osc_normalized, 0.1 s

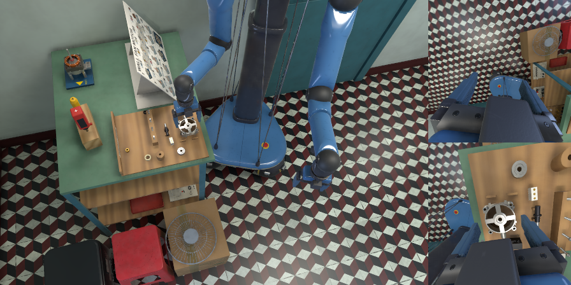R 352 -285 69, 14 7 -99, 46 -89 0, 91. L 594 231 142, 0 0 -100, 0 -100 0, 94. Base. Camera 1103 -108 1356, -46 -3 -89, -15 99 4

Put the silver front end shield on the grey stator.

[0.003, 0.000, -0.026, 0.000, 0.000, -0.007, -0.94, 0.000, 0.000, 0.000, 0.000, 0.000, 0.000, -1.00, 0.000, 0.000, 0.000]
